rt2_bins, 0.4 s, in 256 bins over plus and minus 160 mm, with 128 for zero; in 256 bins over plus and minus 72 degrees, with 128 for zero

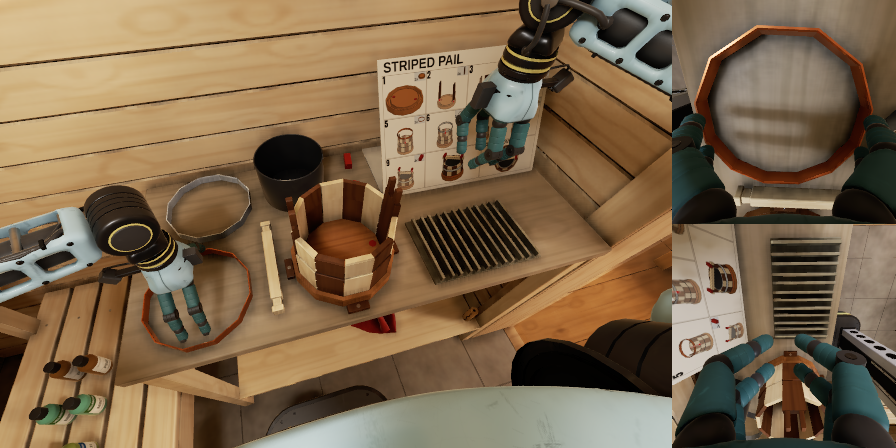R 425 -352 1042, 0 0 -100, -100 0 0, 21, tips 18 -19 131, 19 19 131, -19 19 131, -19 -19 131. L 395 182 856, 0 0 -100, 100 5 0, 112, tips 19 85 120, 19 -84 120, -19 -84 120, -19 85 119. Base. Head -15 54. Camera 123 -20 1362, 56 -15 -81, -26 -96 0

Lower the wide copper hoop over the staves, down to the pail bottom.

0 128 128 128 128 128 128 206 128 128 128 128 128 128 128 128 128 128 128 128 129 128 104 128 128 125 0 128 128 128 128 128 128 128 128 128 128 128 128 128 128 128 128 128
